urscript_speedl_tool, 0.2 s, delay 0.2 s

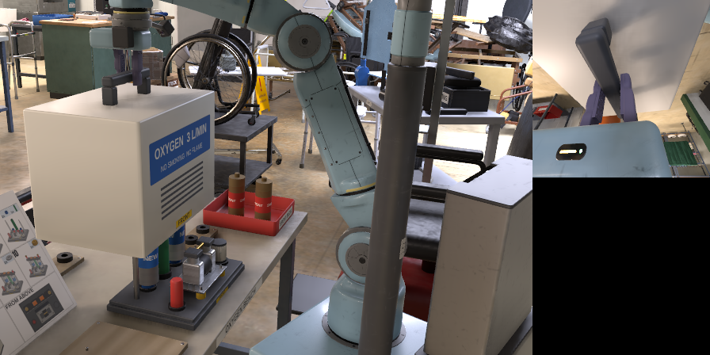R -235 184 1074, 1 100 -1, 95 -1 -31, 21. Base. Camera 735, 1 32 95, 100 -4 0

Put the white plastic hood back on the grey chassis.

speedl(in_tool([0.241, 0.003, 0.006, 0.00, 0.00, 0.00]), a=5)
rq_move(255)
set_base([0.000, 0.000, 0.00])
